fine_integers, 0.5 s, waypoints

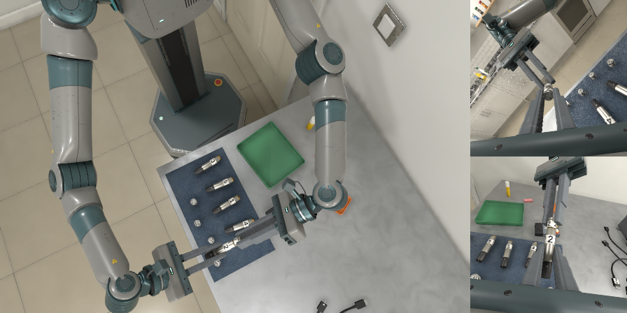R 721 -290 1048, 18 80 -57, 98 -18 6, 19. L 733 -221 1074, -14 -89 -44, -70 40 -59, 18. Camera 722 -232 1906, -22 15 -97, 57 82 0
72124,-29000,104807,-18030,-15496,-10041,1880,73307,-22082,107358,7926,-21621,12524,1845

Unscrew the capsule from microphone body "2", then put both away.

72172,-29073,104853,-18060,-15440,-10092,0,73250,-21928,107570,17382,-10991,5024,45
